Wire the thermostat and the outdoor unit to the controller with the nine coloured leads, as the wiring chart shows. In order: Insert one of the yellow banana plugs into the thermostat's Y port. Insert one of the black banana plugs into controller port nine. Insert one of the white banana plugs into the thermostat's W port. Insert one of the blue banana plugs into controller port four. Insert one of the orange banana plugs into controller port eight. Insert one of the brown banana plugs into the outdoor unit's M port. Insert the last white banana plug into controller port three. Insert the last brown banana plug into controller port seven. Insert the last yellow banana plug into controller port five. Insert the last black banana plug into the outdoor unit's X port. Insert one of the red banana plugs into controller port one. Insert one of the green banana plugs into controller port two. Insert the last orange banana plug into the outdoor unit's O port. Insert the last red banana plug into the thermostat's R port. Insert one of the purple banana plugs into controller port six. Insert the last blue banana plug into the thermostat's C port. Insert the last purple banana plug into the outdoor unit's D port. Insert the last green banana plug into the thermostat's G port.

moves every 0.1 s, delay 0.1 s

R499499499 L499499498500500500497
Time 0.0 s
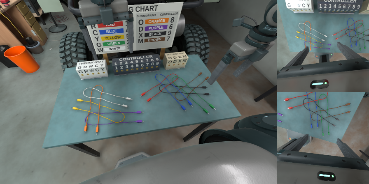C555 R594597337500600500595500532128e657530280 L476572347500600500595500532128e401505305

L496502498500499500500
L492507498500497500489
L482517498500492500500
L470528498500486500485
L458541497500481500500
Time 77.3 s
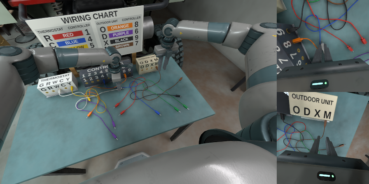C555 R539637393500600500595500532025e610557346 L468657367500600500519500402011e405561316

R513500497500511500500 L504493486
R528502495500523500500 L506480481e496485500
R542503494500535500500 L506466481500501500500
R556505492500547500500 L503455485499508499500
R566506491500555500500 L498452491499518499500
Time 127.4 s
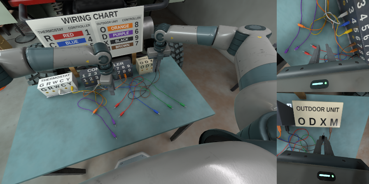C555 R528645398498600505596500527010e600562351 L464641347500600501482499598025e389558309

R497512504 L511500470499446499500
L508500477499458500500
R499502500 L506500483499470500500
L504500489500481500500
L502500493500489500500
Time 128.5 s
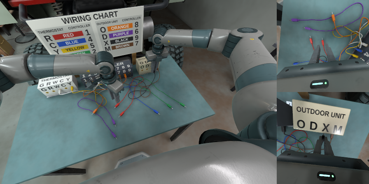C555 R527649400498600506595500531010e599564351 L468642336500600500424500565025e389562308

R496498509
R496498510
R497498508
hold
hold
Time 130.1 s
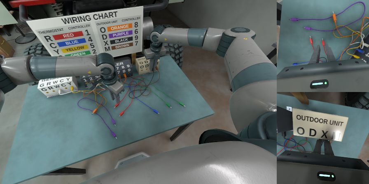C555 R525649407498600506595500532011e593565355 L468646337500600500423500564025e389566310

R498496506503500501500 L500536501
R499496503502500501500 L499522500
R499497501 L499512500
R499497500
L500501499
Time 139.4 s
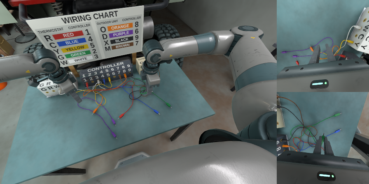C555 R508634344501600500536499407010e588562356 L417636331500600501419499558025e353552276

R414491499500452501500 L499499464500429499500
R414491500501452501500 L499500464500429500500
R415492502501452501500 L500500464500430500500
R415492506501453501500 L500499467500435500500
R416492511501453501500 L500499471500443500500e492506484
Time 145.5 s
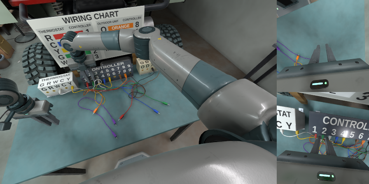C555 R427636369499600502596500528021e511559352 L394641300501600500400501493025e338555237

R508485476499548500500 L491501495500510501500
R508497474499560500500
R508503474499567500500
R508505473499570500500 L500499499
R508506473500571500503
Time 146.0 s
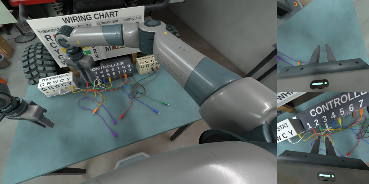C555 R429632360500600500593500463021e515559353 L390641299500600500400500505025e337555235

R508506473500572500500
R508507473500572500500
R508507473499572500500
R508507473500572500500
R508506473500572500500
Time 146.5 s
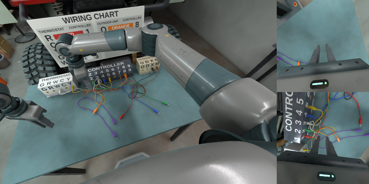C555 R432634351500600500525500403024e517562354 L390641299500600500400500505025e337555235

R509506473500572500500
R509506473500572501500
R508507474500572501500
R508507473500572500500
R508507473500572500500e501522496
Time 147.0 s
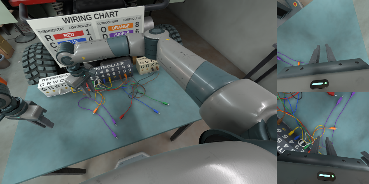C555 R434637341500600500437500422024e519567354 L390641299500600500400500505025e337555235

R508506473500572500500
R508506473500571500500
R508506476500566500500
R507505478500559500500
R505504483500547500500
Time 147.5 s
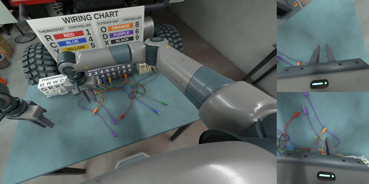C555 R437640331500600500400500502024e519575352 L390641299500600500400500505025e337555235

R504503486500535500500
R503502491500522500500
R502500495500513500500
hold
R502499498
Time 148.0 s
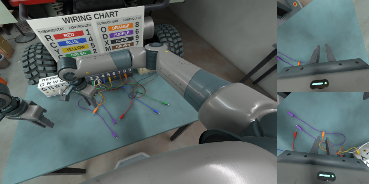C555 R438641327500600500409500541024e519579351 L390641299500600500400500505025e337555235

hold
hold
hold
R501506499
R500514499
R500529500500499500500
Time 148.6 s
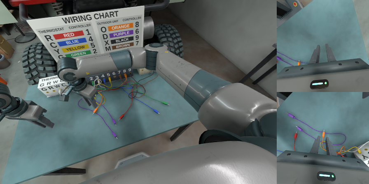C555 R438642327500600500409500542024e519579351 L390641299500600500400500505025e337555235

R500540500
R500540500
R500533499
R501520499
R501511499
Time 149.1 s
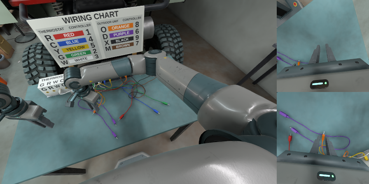C555 R438655327501600500409501541024e520587349 L390641299500600500400500505025e337555235

hold
hold
hold
R501499500500500501475
hold
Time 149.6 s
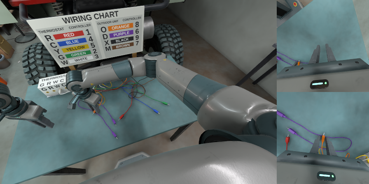C555 R438657327500600500409500541024e520587348 L390641299500600500400500505025e337555235

hold
hold
R501499499
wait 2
R501493499500497500500
R501484499500493500500
R502468500500484500500
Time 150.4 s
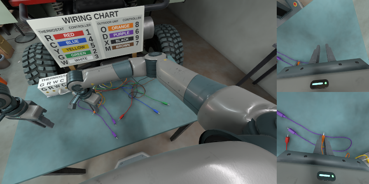C555 R438656327500600500408500540010e520587349 L390641299500600500400500505025e337555235

R505455502500475500500 L502498500
R513451509500461500500 L507498500500501500500
R523454516500449499500 L515498502500503500500
R533467524500440499500 L529499505500507500500
R540480529500435499500 L544499508500510500500e510503541
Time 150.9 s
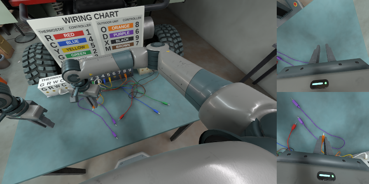C555 R441641330500600500400500498010e525574354 L392641299500600500400500506025e338555238

R545490533500433500500 L561499511500514500500e516503558
R546495535499432500500 L573499513500517500500e524504572
R547497535499432500500 L580499514500518500500e532507580
R547498535500432500500 L584499515500519500500e539507584
R547498534500432500500 L585499515500519500500
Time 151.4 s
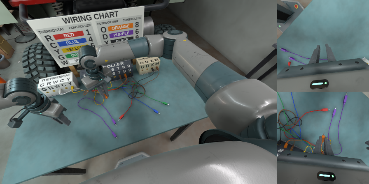C555 R457638342500600500437500422010e542567360 L415641304500600500403500525025e346557263

R547498534500432500500 L586499515500520500500
R547498535500432500500 L586499514500520500500
R547498534500432500500 L584499514500519499500e563509572
R547498535500432500500 L577499513501518499500e562507562
R547497535500432500500 L567498512501515499500e557503551
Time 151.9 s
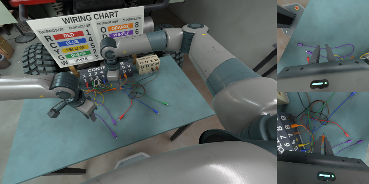C555 R474638355500600500520500402010e561563361 L447642309499600499413500549025e368560293

R547497535500432500500 L552498509501512499500
R546498534500433500500 L537499506500508499500
R542498531500437499500 L523499503500505499500
R537498528501443499500 L513500501500503500500
R529498522501455499500
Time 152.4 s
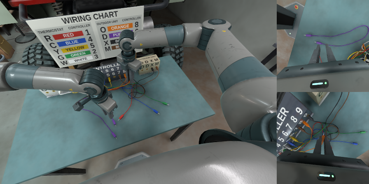C555 R491637368500600499588500452010e576559359 L464641313500600500420500560025e381561304

R522498516501467500500 L503499499
R514499509500479500500 L501499499
R508499505500488500500
hold
R501499500500497500500
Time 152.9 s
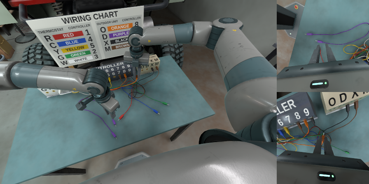C555 R498637374500600500599500487010e581558358 L465641313500600500421500561025e382561304

hold
hold
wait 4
R499499498 L499500498
hold
R498499498
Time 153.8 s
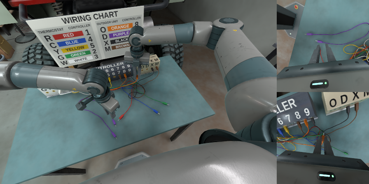C555 R498637374500600500599500489010e581558358 L465641313500600500421500561025e382561304

L499499499
hold
hold
hold
R504499504501496500500 L505499501
R510500512501491500500 L511499503
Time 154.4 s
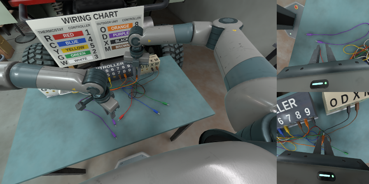C555 R498637374500600500599500489010e581558358 L465641313500600500421500561025e382561304

R520502526502481500500e512497497 L521499507500501500500
R529506538502473500500e516496496 L528499510
R533515546503469500500e514502496 L529499510
R531524547503470500500 L525500508
R522529538502478500500 L517499505
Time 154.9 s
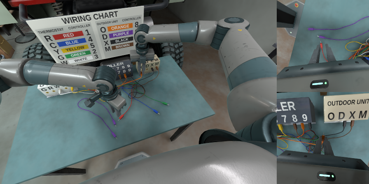C555 R507641387499600502598500520010e586558357 L473641316499600500421500562025e390562309

R512528525502486500500 L510499503
R504521513
R500513506
R499507502
hold
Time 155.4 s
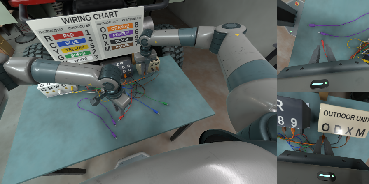C555 R510649394499600503595500532010e586563356 L476641317500600500421500562025e393562311

hold
hold
hold
R499498501
R498498503
R497498507
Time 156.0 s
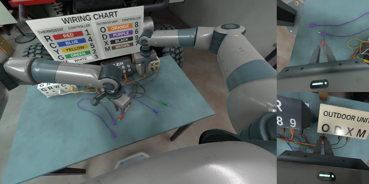C555 R510650395499600503595500532010e586563356 L476641317500600500421500562025e393562311

R496499510
R495498514501500500500
R493497517503500501500 L500501499
R492495520505500501500 L500507499
R493494520506500502500 L501515500
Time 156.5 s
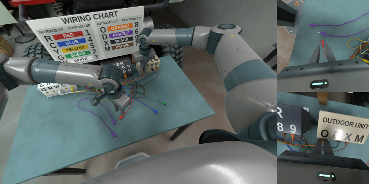C555 R508650399499600503595500532010e582563357 L476642317500600500421500562025e393562311

R493494518506500502500 L501530500
R494494517 L501542501500499499500
R496495513505500501500 L500544502
R498496506503500501500 L499536502
R499496503502500501500 L499523501
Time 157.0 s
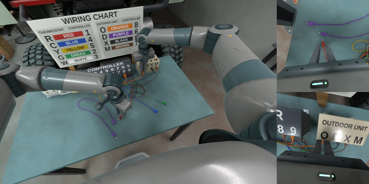C555 R508650401499600504595500532011e581564359 L476655319500600500421500561025e393572310

R499497501501500501500
R499497500
hold
hold
L500499498500500500475
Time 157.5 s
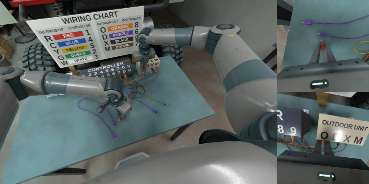C555 R508650400499600504595500532010e582563357 L476658318500600500421500561025e394574309

hold
hold
hold
R499497501501500500500
hold
L499500499
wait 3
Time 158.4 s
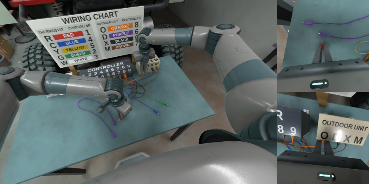C555 R508650400499600504595500532010e582563357 L477658318500600500421500561011e394574309

R499497499500500500500 L499492499
R500497498499500500511 L499483499e499486503
L496466500501502500500
R500497498 L489453501500506500500
R500492496 L470451505500516500500
R501483494500500499500 L450458510500526500500
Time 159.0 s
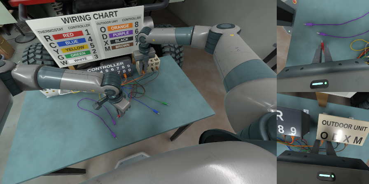C555 R508649400499600503595500532021e582563357 L474646318500600500424500565011e390564309

R502467488499501499500 L432472514500536500500
R503454482498503499500 L421484517500542500500
R500450472498512499500 L415493518500546501500e441479454
R497456462498523499500e508477499 L413497518500547501500e444483451
R491470453498536500500e504483500 L415499518500546501500e451483452
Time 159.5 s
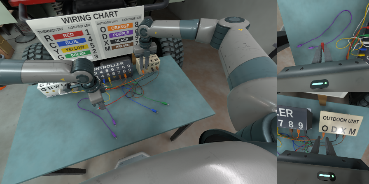C555 R509634393500600501597500523021e586556357 L446639325501600500467500594011e369554294

R485483447498546500503e501492500 L418499517500545501500
R481493443499553500500e497500501 L421500517500543501500
R480497442499557500500e493504502 L422499517500543501500
R480499441499558500500e489504503 L425499516500541500500
R480499441499559500500 L429499515500539500500
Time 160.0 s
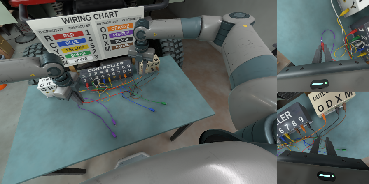C555 R503631373500600501591500459024e586554357 L416640332500600500523500597011e354550278

R480499442499559500500 L437499513501535500500
R479500442500559500500 L449499511501528501500
R478501442500558500500 L462499508501521501500
R475503441500558501500 L475499505500514501500
R473505441499558501500e465512506 L485499503500509501500
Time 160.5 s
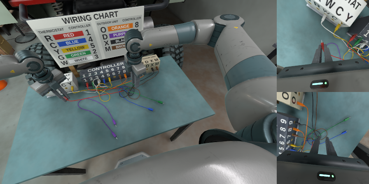C555 R494631351501600501538500407024e578557359 L397640337500600500556500583011e349550269

R469507441499559501500e458514506 L492499501
R467509440499558500500e451525504
R463512439499558500500e443532501
R459515439500559500500
R457516440500558500500
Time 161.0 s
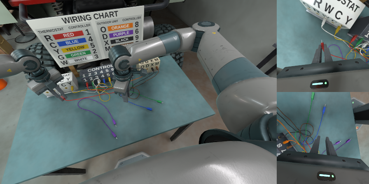C555 R481635329500600500464500407024e560565361 L395640337500600500559500581011e349549269

R458516443500554500500
R464514451500546501500
R472511462500536501500
R481508473500525501500
R489504484500516501500
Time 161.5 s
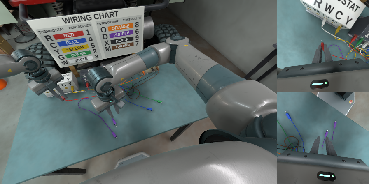C555 R468640312500600500418500442024e539576357 L395640337500600500559500581011e349549269

R494502491500509500500
hold
R499500498
hold
hold
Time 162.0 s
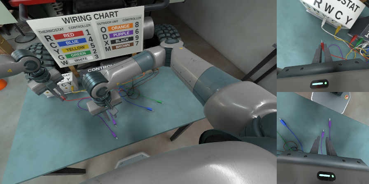C555 R466641309500600500414500449024e536578356 L395640337500600500559500581011e349549269

hold
hold
hold
R502499500 L502498499
R503499500
hold
L502498500
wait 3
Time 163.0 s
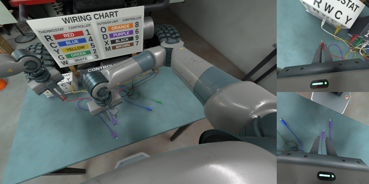C555 R467641310500600500414500449024e537578356 L395640337500600500559500581011e349549269

L496499501500504500500
L490499503500508500500
L477500506501517501500
L465500510501526501500
L452501515502535502500
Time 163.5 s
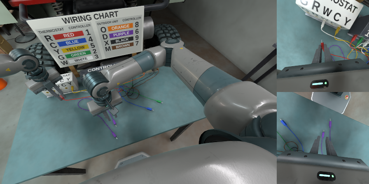C555 R467641310500600500414500449024e537578356 L390640339500600500569500572011e348550267

L445503518502541502500
L448512519502538502500
L457520518502531501500
L472524515501520501500
L485522511
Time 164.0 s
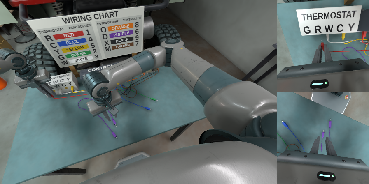C555 R467641310500600500414500449024e537578356 L372645346500600502594499535011e347553266

L494515507
L498509503e504503507
hold
L500501500
hold
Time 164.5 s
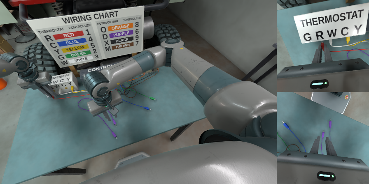C555 R467641309500600500414500449024e537578356 L370649348499600503595500532011e348554268

hold
hold
L500498501
L499498504
L498498507
L498499510
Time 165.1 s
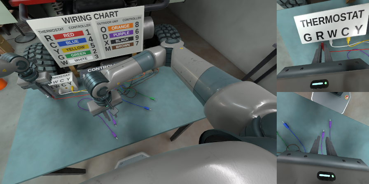C555 R467641310500600500414500449024e537577356 L370649348499600503595500532011e349554268

L496498514502500501500
R501501499 L495497518503500502500
R501506500 L494496520505500502500
R500515500500501500500 L494495521506500502500
R500530501 L494494519
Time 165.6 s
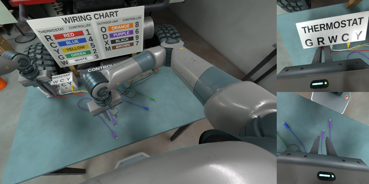C555 R467642310500600500414500449024e537578357 L369650353499600503595500532011e351555272

R499542502 L494495518
R499543502500501500500 L496496513505500502500
R500536503 L498497505502500501500
R500523501 L499498502502500501500
L500498500501500501500
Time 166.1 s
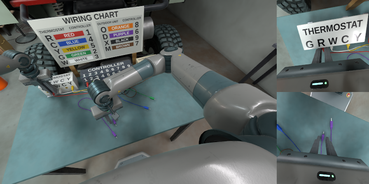C555 R466655311501600500413501450024e538587355 L368649354499600504595500532011e351556273

R501504500500500501500
L501498501
hold
R501499499500500500475
hold
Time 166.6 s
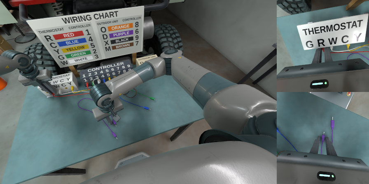C555 R466657310500600500413500450024e539588354 L368649353499600504595500532011e351555272

hold
hold
hold
hold
R501493500500498500500 L501498500500500500500
R501484500500496500500e498487504 L502498499499500500511
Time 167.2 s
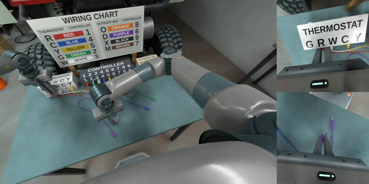C555 R466657310500600500414500450010e539588353 L368649353499600504595500532011e351555271

R501468500500490501500e497474508
R501453502500483500500
R502445509500469500500 L502493496
R503445519500456500500 L503486493500500499500
R504458529500445500500e514447514 L505473487499498499500
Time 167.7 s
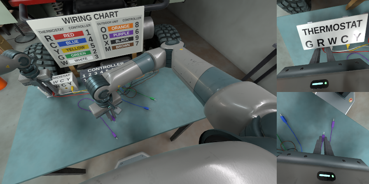C555 R466642312500600500430500428010e538575357 L369648352499600503595500532022e351555271

R505472537500438500500e519457511 L510463481498495499500
R505484541500435500500e522464509 L521463476497484499500
R505489543500434500500 L531470472498472499500
R504492543500434500500 L541481471498459499500
R504492543500435500500 L546489470499450499503e498493496
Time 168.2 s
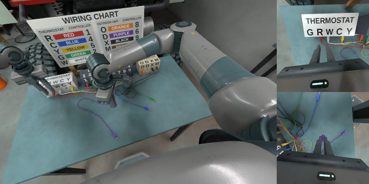C555 R468634327500600500505500400010e545561361 L376637344500600501585500553022e347549266

R504493543500436500500 L550495470499445499500e500496500
R504493543500436500500 L551498470500442500500e501497502
R503494545501436500500 L552499470500442500500e502498504
R501495548501437500500 L552499470500441499500e504500507
R499497551501438500500 L552499471500441499500
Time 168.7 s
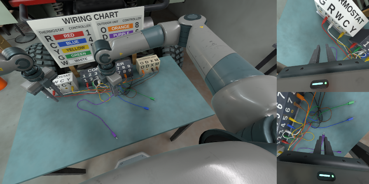C555 R468633344500600500577500437010e551556362 L395636333499600501528499596025e347547266

R496499555501439500500 L552499471500441499500
R493501559502441500500 L552499471499441499500
R491503558502447500500 L553499471499441499500
R490505555503454500500 L554499473500441499500e514505523
R491505545503464501500 L555499476500441500500e516505528
